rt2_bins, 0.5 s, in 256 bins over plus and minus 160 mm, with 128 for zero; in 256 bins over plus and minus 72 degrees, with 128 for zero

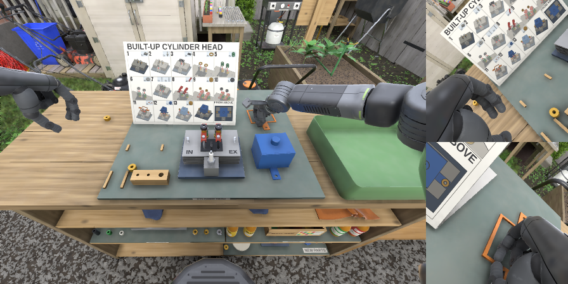R 628 -184 8, 0 -1 -100, 99 10 0, 0, tips 17 38 106, 19 53 108, 7 45 63, -10 43 56, -22 42 51. L 370 332 242, 0 0 -100, -97 26 0, 25, tips 15 -26 124, 24 -67 125, 7 -67 126, -10 -40 66, -22 -39 60. Base. Head 0 45. Camera 72 0 494, 68 0 -73, 0 -100 0

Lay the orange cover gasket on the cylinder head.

0 120 109 128 128 129 168 255 128 128 128 128 128 128 128 128 128 128 128 128 128 128 128 128 128 128 128 128 128 187 128 128 128 128 128 128 128 128 128 128 128 128 128 128 128 128 128 128 128 128
